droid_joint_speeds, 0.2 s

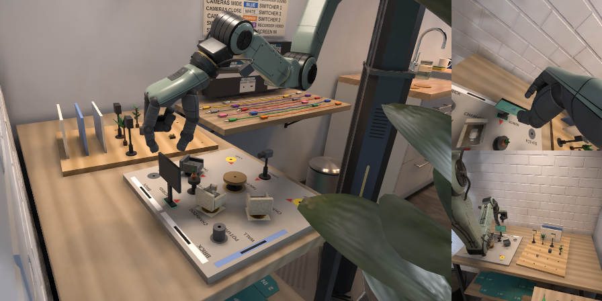R joints -70 22 92 -18 -76 23, 346 597 155, 8 6 -100, 70 70 10, 21, tips 20 28 148, 20 85 150, 8 52 89, -13 48 79. Torso joints 763. Base. Camera 60 1111 397, 27 -88 -40, -95 -32 5

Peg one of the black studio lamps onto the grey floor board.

[0.18, -0.02, 0.15, -0.12, -0.22, 0.15, 0.75, 0.000, -0.009, 0.000, -0.001, 0.006, 0.000, 0.000, 0.000, 0.000, 0.000, 0.000, 0.000, 0.000, 0.000, 0.000, 0.00]
